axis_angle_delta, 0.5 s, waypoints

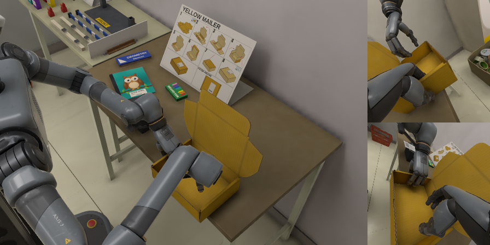R 532 -270 921, 4 -2 -100, 44 90 0, 48, tips 17 15 124, 26 79 125, 6 79 124, -15 79 121. L 489 -112 846, 4 -8 -100, -35 93 -9, 4, tips 17 -36 123, 24 -56 125, 6 -57 125, -14 -58 121. Base. Camera 231 -826 1833, 28 64 -72, 92 -40 0

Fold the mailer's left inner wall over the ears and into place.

right position: -2.0 6.3 1.0; rotation: -0.30 -0.74 0.61 14.5; gripper: 4.9; thumb: 0.0 0.0 0.0; index: 0.0 0.0 0.0; middle: 0.0 0.0 0.0; ring: 0.0 -0.1 0.0
left position: 7.2 4.6 -0.2; rotation: 0.02 0.01 -1.00 13.8; gripper: 0.0; thumb: 0.3 -2.2 -0.8; index: -0.1 1.6 -0.7; middle: 0.0 0.9 -0.4; ring: 0.0 0.3 -0.1
base: 0.0 0.0 0.0
